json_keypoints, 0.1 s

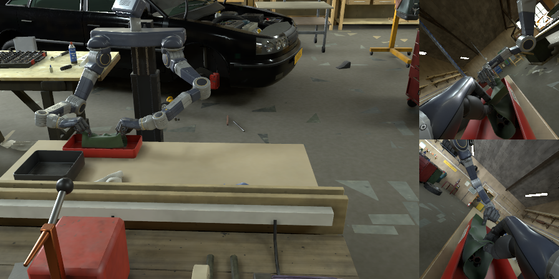R 506 -179 893, 4 64 -76, 0 77 64, 0, tips 14 41 125, 22 53 126, 5 51 127, -10 43 56, -22 42 51. L 506 -23 894, 1 -64 -77, 3 77 -64, 0, tips 9 -42 124, 16 -53 126, 7 -45 63, -11 -44 56, -22 -42 51. Base. Camera 2356 537 1744, -90 -5 -43, -5 100 -1
{"right": {"points": [501.0, -255.7, 985.2, 505.5, -186.2, 886.9, 505.5, -170.9, 899.8], "thumb": [14.3, 40.9, 124.8], "index": [21.6, 52.7, 126.1], "middle": [5.4, 51.0, 127.2], "ring": [-10.0, 43.3, 55.8], "little": [-21.7, 41.8, 50.7]}, "left": {"points": [504.1, 54.2, 985.7, 505.9, -15.2, 887.3, 505.4, -30.5, 900.1], "thumb": [8.6, -42.3, 123.8], "index": [16.4, -52.6, 125.9], "middle": [6.6, -45.2, 62.7], "ring": [-10.5, -43.5, 55.6], "little": [-22.4, -41.5, 50.5]}, "base": [0.0, 0.0, 0.000]}

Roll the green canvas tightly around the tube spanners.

{"right": {"points": [506.4, -255.9, 983.5, 510.9, -186.5, 885.1, 511.0, -171.2, 898.0], "thumb": [19.0, 71.5, 109.7], "index": [19.6, 35.8, 118.8], "middle": [4.7, 33.7, 117.2], "ring": [-10.4, 42.9, 55.7], "little": [-21.3, 41.8, 50.6]}, "left": {"points": [507.7, 55.1, 983.6, 510.7, -14.8, 885.6, 510.2, -30.1, 898.5], "thumb": [16.6, -61.3, 116.8], "index": [20.4, -31.6, 116.9], "middle": [6.6, -44.4, 63.3], "ring": [-10.7, -43.7, 55.4], "little": [-22.1, -41.5, 50.4]}, "base": [0.2, -0.3, 0.000]}
